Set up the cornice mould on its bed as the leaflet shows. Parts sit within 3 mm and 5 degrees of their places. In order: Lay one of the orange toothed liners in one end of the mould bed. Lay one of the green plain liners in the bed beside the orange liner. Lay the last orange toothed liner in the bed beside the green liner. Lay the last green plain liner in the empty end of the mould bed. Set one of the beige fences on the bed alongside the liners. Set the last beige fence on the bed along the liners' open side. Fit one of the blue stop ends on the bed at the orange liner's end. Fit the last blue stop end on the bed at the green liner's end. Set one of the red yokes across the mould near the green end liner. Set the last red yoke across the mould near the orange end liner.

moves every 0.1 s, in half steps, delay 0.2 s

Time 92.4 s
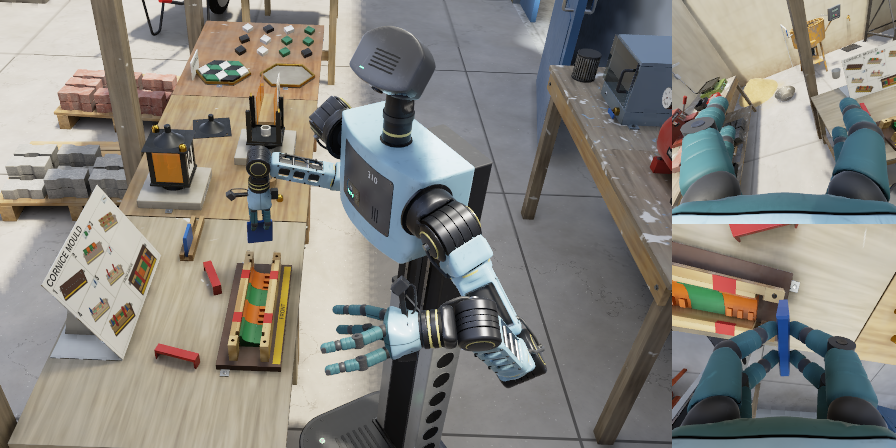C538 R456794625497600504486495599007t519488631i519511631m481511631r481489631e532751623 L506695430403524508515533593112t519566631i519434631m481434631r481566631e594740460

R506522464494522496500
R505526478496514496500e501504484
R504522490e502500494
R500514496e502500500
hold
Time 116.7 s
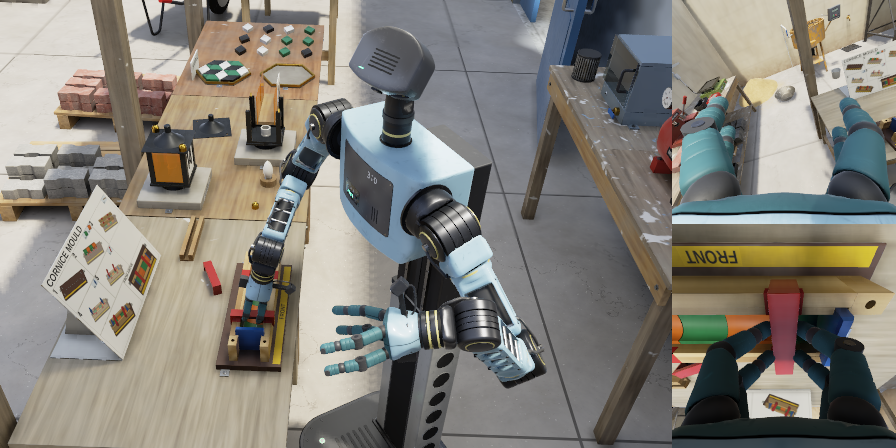C538 R455816560479598500498500400019t519482631i519518631m481518631r481482631e485749633 L506695429403524508515533593112t519566631i519434631m481434631r481566631e594740459

R502502502
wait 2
R500504502t500507498i500489496m500489496r500510496
Rt500500501i500501500m500500501r500499500
Rt500498500i500502500m500502500r500498500
R500498502t500496500i500504500m500504500r500496500
R500480502t500489499i500510500m500510499r500490500
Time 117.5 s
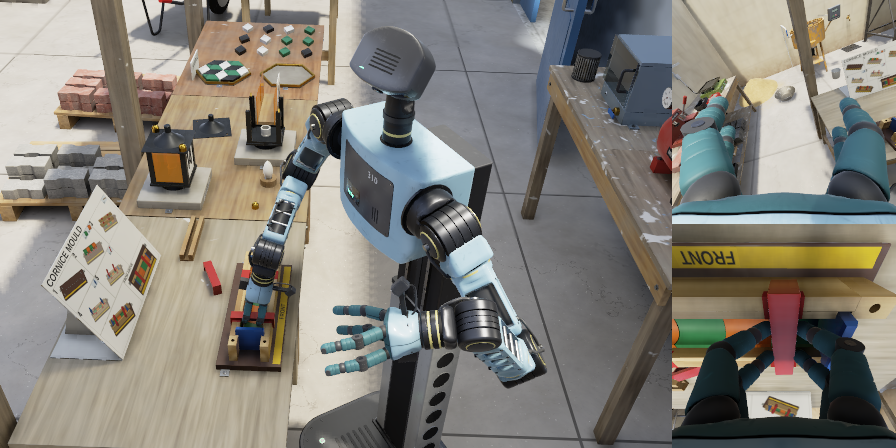C538 R455817560478598500498499400023t519481632i519520631m481519632r481481631e486749632 L506695429403523508515533593112t519566631i519434631m481434631r481566631e594741460

R498458504500502502500t500486500i500514500m500514500r500486500
R489444517498508502500t500490500i500510500m500511500r500490500
R473442531494518502500m500506500
R456454548490530502500
R445470561490538504500
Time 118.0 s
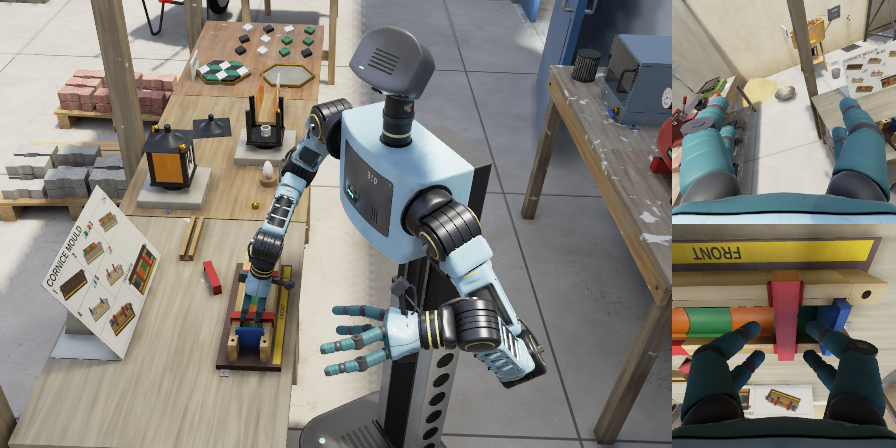C538 R453809562477597500494498400048t519468631i519532631m481532631r481468631e484747636 L506695429403523508515533593112t519566631i519434631m481434631r481566631e594741459

R439486569490542504500
R437496571492544502500
R439502573494544502500
R441506573496546502500
R443510575496546500500
